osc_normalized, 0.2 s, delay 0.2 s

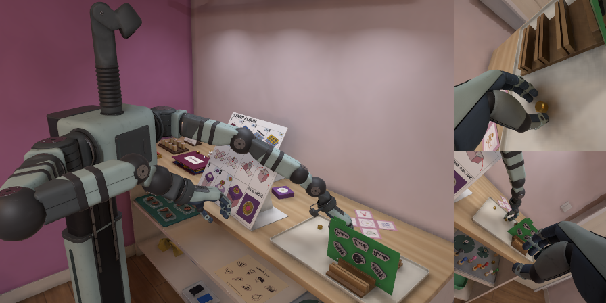R 440 -42 238, 22 26 -94, 61 72 34, 25, tips 13 21 104, 18 58 105, 3 58 105, -10 58 102. L 711 340 23, 0 0 -100, -98 -20 0, 29, tips 12 -18 105, 20 -60 105, 5 -60 105, -8 -34 56. Base. Camera 817 -702 690, -44 83 -34, 88 47 0

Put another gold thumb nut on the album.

[0.000, 0.000, 0.000, 0.000, 0.000, 0.000, 0.37, 0.000, 0.000, 0.000, 0.000, 0.000, 0.000, 0.000, 0.000, 0.000, 0.000, 0.000, 0.000, 0.000, 0.000, 0.000, 0.000, 0.000, 0.000, 0.26, 0.000, 0.000, 0.000, 0.000, 0.000, 0.000, 0.000, 0.000, 0.000, 0.000, 0.000, 0.000, 0.000, 0.000, 0.000]
